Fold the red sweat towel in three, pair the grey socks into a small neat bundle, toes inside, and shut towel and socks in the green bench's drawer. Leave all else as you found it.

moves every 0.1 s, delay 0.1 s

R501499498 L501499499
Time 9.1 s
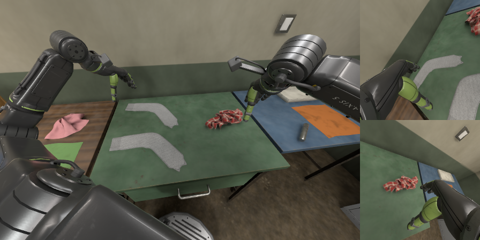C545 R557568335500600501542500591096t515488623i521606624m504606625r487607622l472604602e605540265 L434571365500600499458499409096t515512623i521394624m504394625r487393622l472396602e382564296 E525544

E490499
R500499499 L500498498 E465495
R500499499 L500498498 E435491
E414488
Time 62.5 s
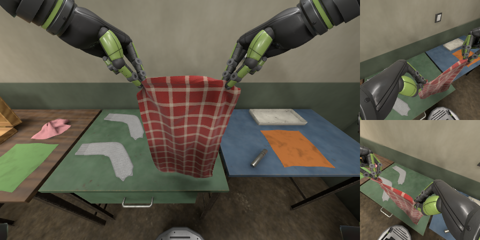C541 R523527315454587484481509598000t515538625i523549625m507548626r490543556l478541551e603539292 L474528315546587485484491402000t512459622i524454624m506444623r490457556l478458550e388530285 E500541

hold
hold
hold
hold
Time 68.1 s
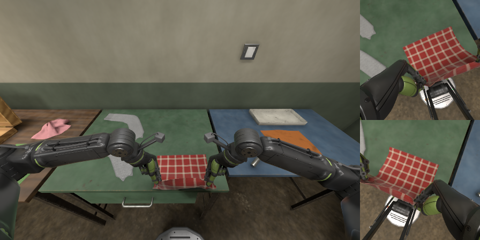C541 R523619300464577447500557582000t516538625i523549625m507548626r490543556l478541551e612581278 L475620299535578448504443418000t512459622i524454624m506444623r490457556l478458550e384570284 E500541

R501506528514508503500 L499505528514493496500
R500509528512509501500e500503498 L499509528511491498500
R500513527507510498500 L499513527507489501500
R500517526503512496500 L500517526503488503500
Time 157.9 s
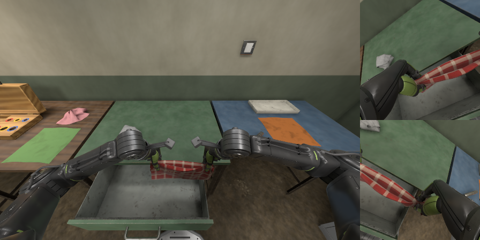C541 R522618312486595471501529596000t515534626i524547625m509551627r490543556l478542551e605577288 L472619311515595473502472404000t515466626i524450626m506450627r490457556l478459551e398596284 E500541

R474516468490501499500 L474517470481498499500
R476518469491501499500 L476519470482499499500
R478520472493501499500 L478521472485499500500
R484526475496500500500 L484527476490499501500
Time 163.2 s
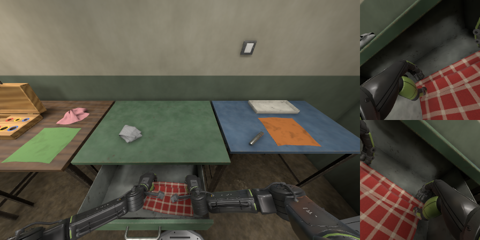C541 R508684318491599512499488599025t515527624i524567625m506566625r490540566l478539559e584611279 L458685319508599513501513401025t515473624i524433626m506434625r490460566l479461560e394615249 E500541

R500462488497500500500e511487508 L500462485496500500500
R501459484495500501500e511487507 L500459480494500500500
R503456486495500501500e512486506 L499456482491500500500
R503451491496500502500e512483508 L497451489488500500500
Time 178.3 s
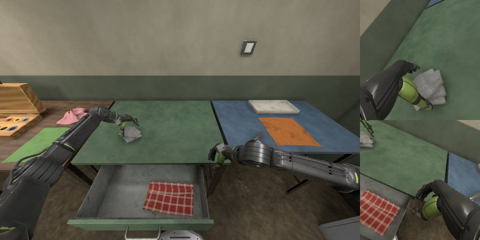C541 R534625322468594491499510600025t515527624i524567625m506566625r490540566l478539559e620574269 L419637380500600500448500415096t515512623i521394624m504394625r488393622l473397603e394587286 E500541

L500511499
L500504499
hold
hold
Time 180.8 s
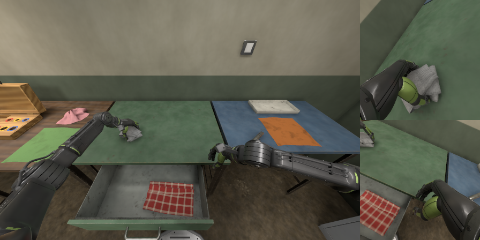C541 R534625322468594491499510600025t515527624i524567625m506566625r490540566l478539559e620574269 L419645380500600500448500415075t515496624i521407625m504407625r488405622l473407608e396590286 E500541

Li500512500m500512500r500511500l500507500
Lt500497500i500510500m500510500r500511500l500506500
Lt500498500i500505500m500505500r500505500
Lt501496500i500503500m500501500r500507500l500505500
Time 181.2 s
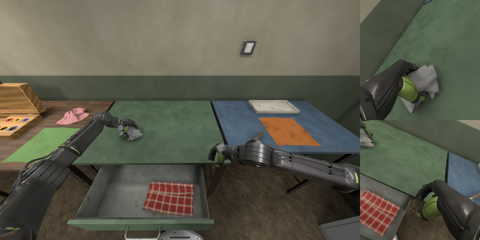C541 R534625322468594491499510600025t515527624i524567625m506566625r490540566l478539559e620574269 L419645380500600500448500415047t515484624i521422625m504422625r488419622l473419609e396590286 E500541

Lt502479496i500510498m500504499r500506500l500505500
Lt503467491i499517496m500508498r500506500
Lt502476493i499514497m500509498r500506499l500505500
Lt500493499i500506500m500506500r500507499l500507500
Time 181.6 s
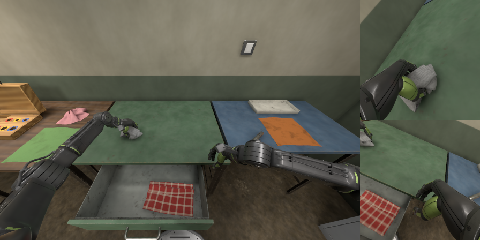C541 R534625322468594491499510600025t515527624i524567625m506566625r490540566l478539559e620574269 L419645380500600500448500415021t517466621i521433624m504427624r488427622l472425609e396590286 E500541

Lt499503503i500503501r500507500l500507500
Lt499505503i500502501r500506500l500505500
Lt499504502m500502501r500506500l500505500
Lt499503501r500505500l500504500
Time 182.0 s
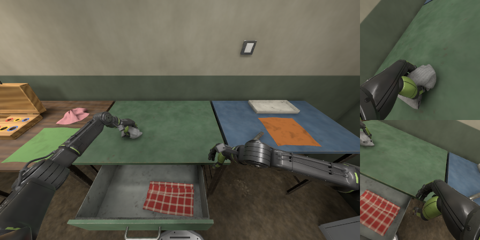C541 R534625322468594491499510600025t515527624i524567625m506566625r490540566l478539559e620574269 L419645380500600500448500415015t516464622i521436625m504433624r487434622l472433609e396590286 E500541

Lt499502501r500504500l500504500
L500498499t499502500m500501500r500503500
Lt499501500
Lt499501500r500502500
L500498498
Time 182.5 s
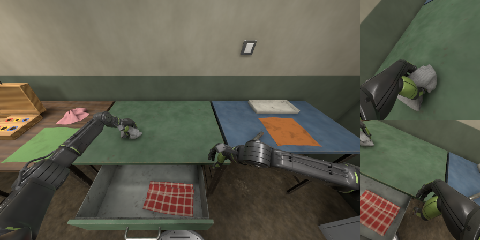C541 R534625322468594491499510600025t515527624i524567625m506566625r490540566l478539559e620574269 L419645380500600500448500415019t516469624i520437625m504435625r487439622l472438609e396590286 E500541

Lt500501500l500501500
L500498499i501500500
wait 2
L500498499
L500497499
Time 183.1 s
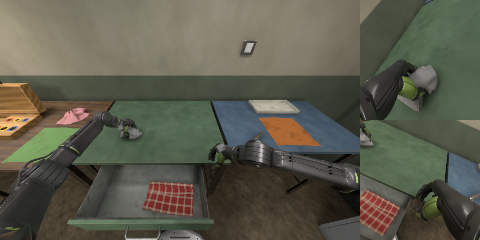C541 R534625322468594491499510600025t515527624i524567625m506566625r490540566l478539559e620574269 L419644380500600500448500415020t516471624i521436625m504435625r487440622l472439609e396590286 E500541

hold
hold
hold
L500498499
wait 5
L501493496
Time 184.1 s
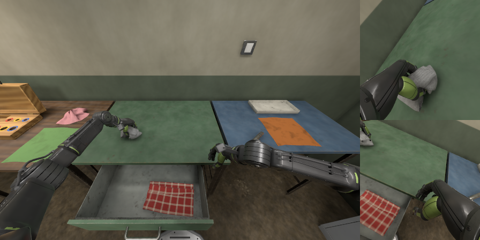C541 R534625322468594491499510600025t515527624i524567625m506566625r490540566l478539559e620574269 L419644380500600500448500415020t516471624i521436625m504435625r487440622l472439609e396590286 E500541

L501487494
L500477490
L499468487
L500464486500501499500
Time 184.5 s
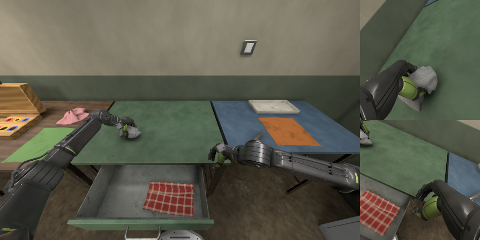C541 R534625322468594490499510600025t515527624i524567625m506566625r490540566l478539559e620574269 L419639378500600500448500415020t516471624i521436625m504435625r487440622l472439609e393588284 E500541

L501466487
L501473490500500500500
L500482493
L500491496
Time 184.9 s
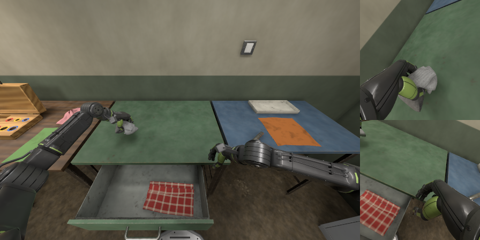C541 R534625322468594491499510600025t515527624i524567625m506566625r490540566l478539559e620574270 L419625373500600500447500415020t516471624i521436625m504435625r487440622l472439609e387584281 E500541

hold
hold
hold
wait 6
L501499491500498499500
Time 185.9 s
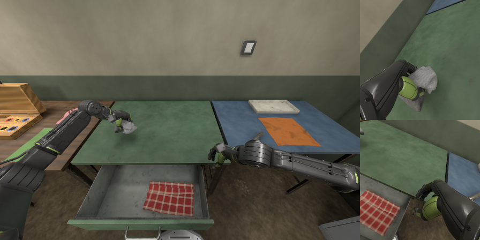C541 R534625322468594491499510600025t515527624i524567625m506566625r490540566l478539559e620574270 L419623372500600500448500415020t516471624i521436625m504435625r487440622l472439609e386584280 E500541

L501500482501495498500
L500501468502490498500
L500502457502486497500
L501502449502484496500
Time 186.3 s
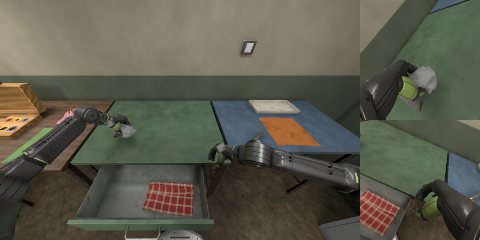C541 R534625322468594490499510600025t515527624i524567625m506566625r490540566l478539559e620574269 L419624363502600502457503410020t516471624i521436625m504435625r487440622l472439609e381585273 E500541

L502503445501483496500
L502504444501483495500
L502505446500483495500
L502509448498486496500
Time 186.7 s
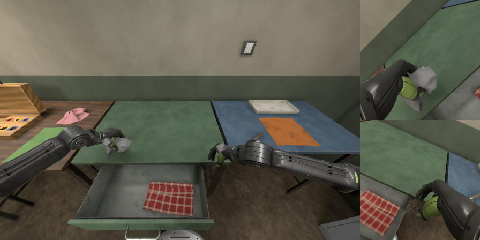C541 R534625322468594491499510600025t515527624i524567625m506566625r490540566l478539559e620574270 L420625340507600506481507402021t516471624i521436625m504435625r487440622l472439609e370580253 E500541

L500515450496489496500
L497521452493492496500
L496526454491494496500
L495530459491495497500
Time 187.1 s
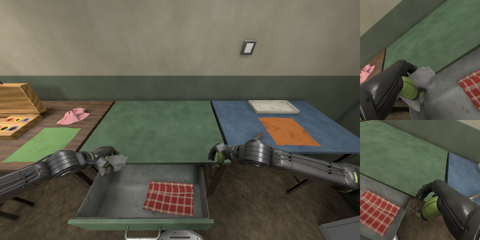C541 R534625323468594490499510600025t515527624i524567625m506566625r490540566l478539559e620574270 L420633319512599501496501400021t516471624i521436625m504435625r487440622l472439609e364567239 E500541

L495534466493496498500
L496541476497498501500
L497547485500499504500
L497551493502500506500
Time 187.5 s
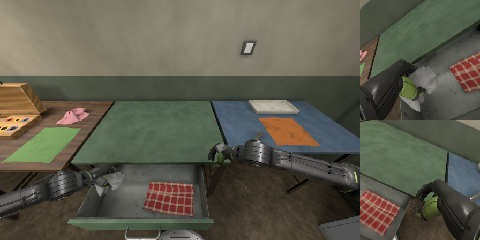C541 R534625323468594491499510600025t515527624i524567625m506566625r490540566l478539559e620574270 L418649306513599494501494400021t516471624i521436625m504435625r487440622l472439609e363563236 E500541

L497552496503500507500e509542499
L498550497504500507500e512541499
L501546498504501506500
L504542497502501504500
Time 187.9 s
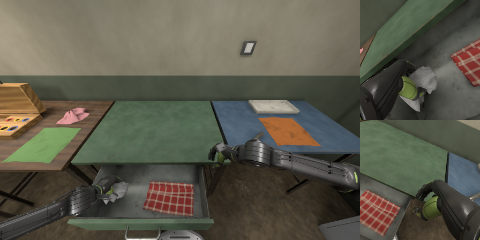C541 R534625323468594491499510600025t515527624i524567625m506566625r490540566l478539559e620574270 L416671305504600498501498400021t516471624i521436625m504435625r487440622l472439609e367580236 E500541

L507537498501500503500
L510531500
L510526500
L508518500501500500500
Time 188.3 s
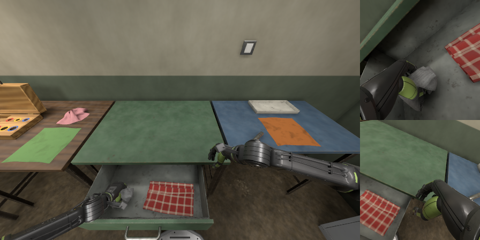C541 R534625323468594491499510600025t515527624i524567625m506566625r490540566l478539559e620574270 L420687304500600499501499400021t516471624i521436625m504435625r487440622l472439609e374595234 E500541

L505511500
L502505500
hold
hold
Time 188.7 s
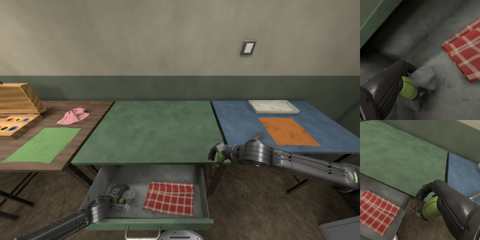C541 R534625323468594491499510600025t515527624i524567625m506566625r490540566l478539559e620574270 L421692304500600500501500400021t516471624i521436625m504435625r487440622l472439609e377600234 E500541

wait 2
Lt499503501i500497501m500497501r500497500l500497501
Lt499515502i500485502m499486502r500484502l499486502
Lt499527501i500472501m500478501r500470501l500474500
Lt500527499i500472499m500477500r501474500l500471496
Lm500482499l501482496
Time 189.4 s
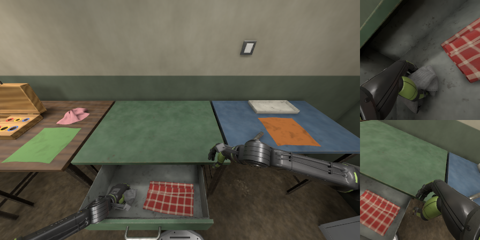C541 R534625323468594491499510600025t515527624i524567625m506566625r490540566l478539559e620574270 L421692304500600500501500400049t515485626i522421627m504422627r487424624l471424611e377600234 E500541

Lr500489498l502492497
Lt500503500m500495499
Ll501499500
hold
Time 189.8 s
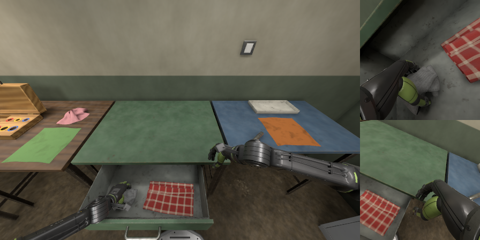C541 R534625323468594491499510600025t515527624i524567625m506566625r490540566l478539559e620574270 L421692304500600500501500400084t515503624i522403625m504404626r488404622l473406607e377600234 E500541

Ll499499500
Ll499498499
hold
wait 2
L501496499
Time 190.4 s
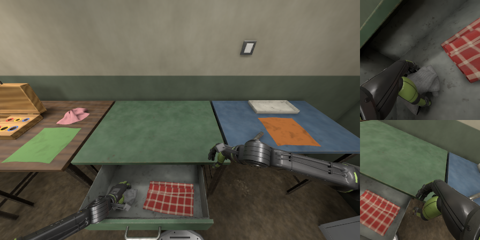C541 R534625323468594491499510600025t515527624i524567625m506566625r490540566l478539559e620574270 L421692304500600500501500400085t515503624i522403625m504403625r487403622l473405607e377600234 E500541

L501492499
L500484499
L500475499
L500469500
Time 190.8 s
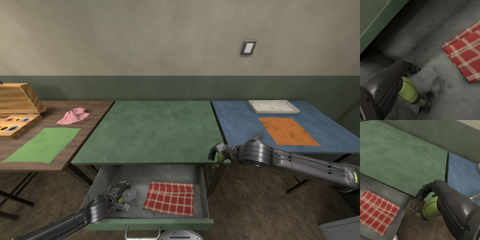C541 R534625323468594491499510600025t515527624i524567625m506566625r490540566l478539559e620574270 L421688304500600500501500400085t515503624i522403625m504403625r487403622l473405607e376598234 E500541

L500467499e487477505
L500471499
L501480499
L501489500
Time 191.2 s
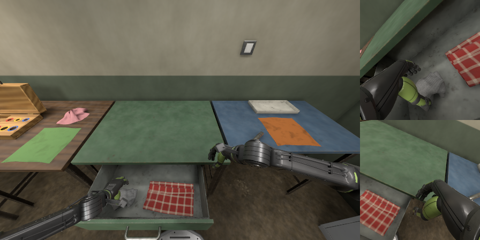C541 R534625323468594491499510600025t515527624i524567625m506566625r490540566l478539559e620574270 L421675304500600500501500400085t515503624i522403625m504403625r487403622l473405607e371589235 E500541

L500495500
hold
hold
R495503496500500499500t500495500i500505500m500505500 L503499500t500495500i499507500m500506500r500506500l500506502
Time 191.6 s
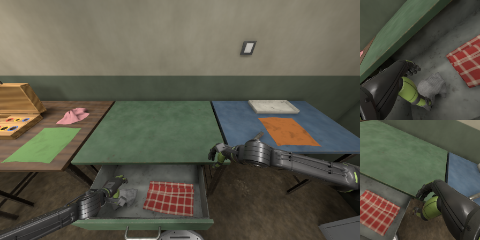C541 R534624323468594491499510600025t515527624i524567625m506566625r490540566l478539559e620574270 L421673304500600500501500400085t515503624i522403625m504403625r487403622l473405607e370588235 E500541

R488507493500500497500 L506499500t500489500i499513500m500512500r500512500l500513502
R477513488500499494500e480515524 L510500501500500499500t500489500i500513500m500512500r500512500l500513501
R467518484501499491500t500499500e469523533 L514500502500500498500t500490500i500512500m500512500r500512500l500509499
R462522482502499489500e459529536 L519500503500500498500t500490500i500512500m500512500r500512500l500508499
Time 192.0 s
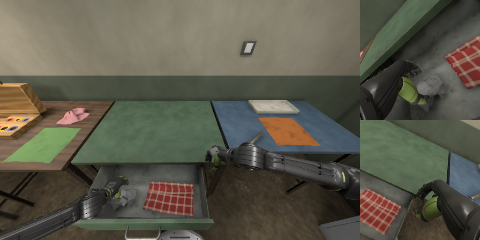C541 R529628320472596490499510600034t515522624i524571625m506571625r490540566l478539559e616577275 L423673305501600500501500400065t515494625i521415625m504414625r487413622l473419610e371589236 E500541

R463526482502499489500e455531532 L521500503500500498500t500490500i500510500m500512500r500512500l500505500
R470533485503500492500e461531520 L526502503501500498500t500490500i500505500m500505500r500505500
R479540487505500494500e470530507 L530502503502500498500t500501500i500501500r500504500
R488545491506500496500e480528496 L535502503503500498500t501496499i500504499m500502499
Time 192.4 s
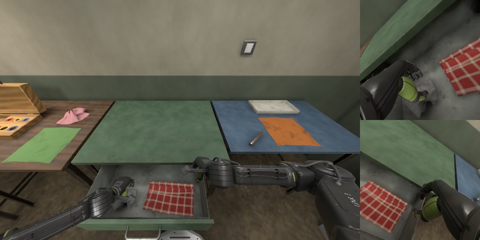C541 R514640313486599493499507600034t515522624i524572625m506571625r490540566l478539559e599590287 L433674306504600500501500400040t515482625i521427625m504427625r487427622l473426609e375596237 E500541

R493548493507500498500e487526490 L537503502503500497500t500496500i500501500m500502500
R496550493506500499500e490524487 L537506502502500497500t500494499i500502500m500501500
R497548493505500500500e491522486 L533508503502500498500t500498500i500499500m500501500
R498546494e492519487 L530511502
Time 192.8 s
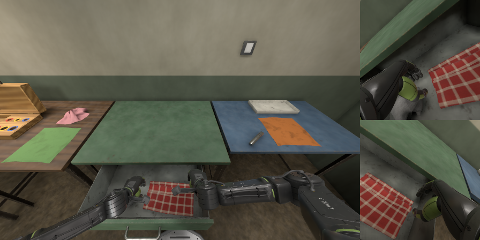C541 R510660310491600502500498600034t515522624i524572625m506571625r490540566l478539559e591601284 L448676308508600504501504400034t515478624i521429625m504428625r487428622l473426609e384608239 E500541

R500544494501500500500e492517489 L526515502i500499500
R500538495e492514491 L520517502
R500532496e493511492 L515518501
R500522498 L509515500
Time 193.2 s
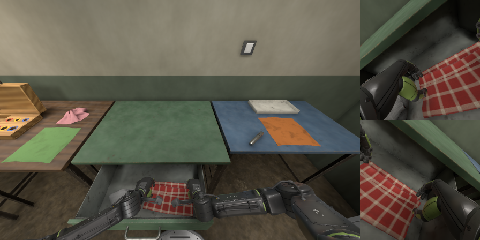C541 R509679308491599504500495600034t515522624i524572625m506571625r490540566l478539559e587609280 L459682309508600505501505400034t515478624i521429625m504429625r487429622l473426609e393616240 E500541

R501512499 L504510500
R501505499 L501505499
hold
hold
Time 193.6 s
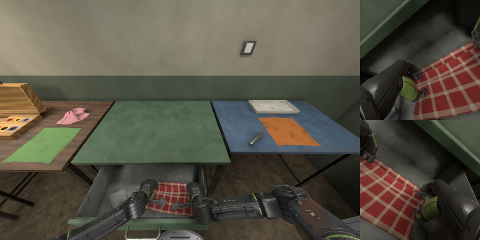C541 R509686308491599504499495600034t515522624i524572625m506571625r490540566l478539559e586611278 L461687310508600505501505400034t515478624i521428625m504429625r487429622l473426609e397619240 E500541

hold
hold
hold
R501499500
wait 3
R500502500 L500503499
R498509500501499499500 L500510497501501500500
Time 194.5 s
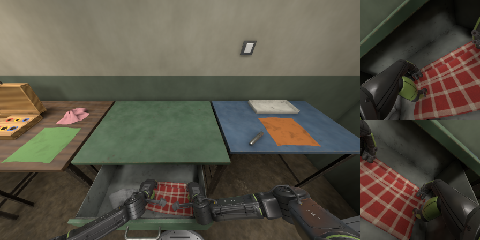C541 R510686308491599505500495600034t515522624i524572625m506571625r490540566l478539559e586611278 L461687310508600505501505400034t515478624i521428625m504429625r487429622l473426609e397619240 E500541

R497512500 L501512496
R498508499 L501508497
R500503499 L500504499
R500502500 L500503500
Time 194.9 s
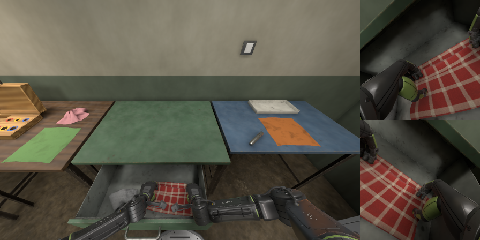C541 R509690308492600505499495600034t515522624i524572625m506571625r490540566l478539559e584613277 L461692309508599506500506400034t515478624i521428625m504429625r487429622l473426609e398620239 E500541

R500503500 L500502500
R500503500 L500502500
R500502499 L500503499
R501503498
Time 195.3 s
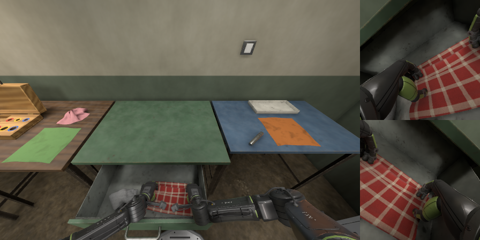C541 R509692308491599506499494600034t515522624i524572625m506571625r490540566l478539559e583613277 L461692309509599506500506400034t515478624i521428625m504429625r487429622l473426609e398620239 E500541

hold
R501504497
R501504497
hold
R501504497m500501501
Lt501501501
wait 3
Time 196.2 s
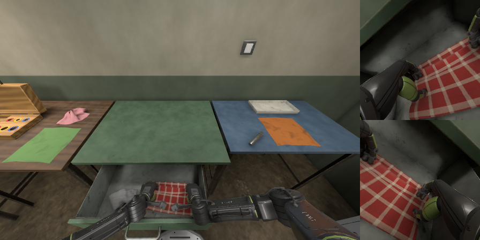C541 R508692309491599506499494600034t515523624i524572625m506571625r490540566l478539559e583614277 L461692309509599505500505400034t515477625i521428625m504429625r487429622l473426609e398620239 E500541

R501504498t500486500i500512500m500514500 L500502500t501515500i500488500m500487500r500487500l500488500
R501504499t500481500i500514500m500520500 L500502501t501520500i500486501m500485501l500486500
R501504500499500500500t500479500m500520500 L500503502t501521499m500488500r500488500
R501504501t500481500m500513500 L499503502499500500500t501517499i500494500
R502503502t500486499m500504500 L499503502t500511499
